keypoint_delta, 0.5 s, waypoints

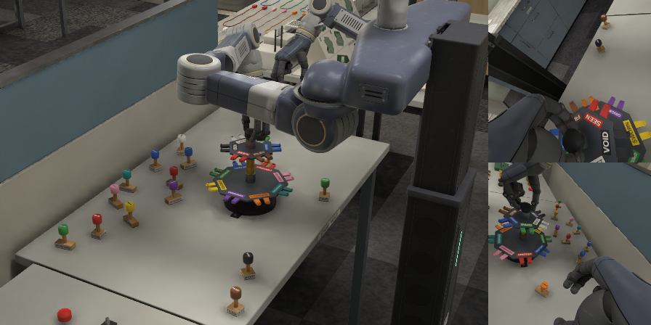R 146 779 1938, 9 97 -24, -93 0 -37, 42, tips 15 18 124, 23 76 126, 6 75 126, -10 40 66, -21 39 60. L 26 798 1660, -12 98 19, -53 -22 82, 27, tips 15 -25 125, 24 -67 125, 6 -66 125, -10 -43 56, -22 -42 51. Base. Camera 1005, 0 47 88, 100 -1 0

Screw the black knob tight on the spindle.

R500500500505500501496500498t500499500i500500500m500500500l500500500 L497499498517504495495498513t500498500i500501500m500500500r500500500l500500500 B500500500
